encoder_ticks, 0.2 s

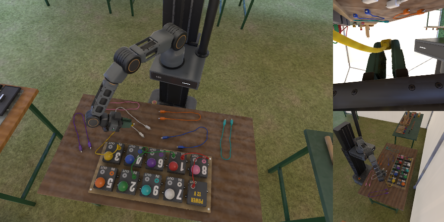R joints 29 77 59 33 99 15, 495 -124 98, -35 81 -47, -87 -47 -15, 13. Torso joints 563. Base. Camera 952 184 1058, -52 -12 -84, -27 96 3
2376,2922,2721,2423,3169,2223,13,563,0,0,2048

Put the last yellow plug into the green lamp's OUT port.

2369,2784,2862,2433,3059,2109,0,563,0,0,2048
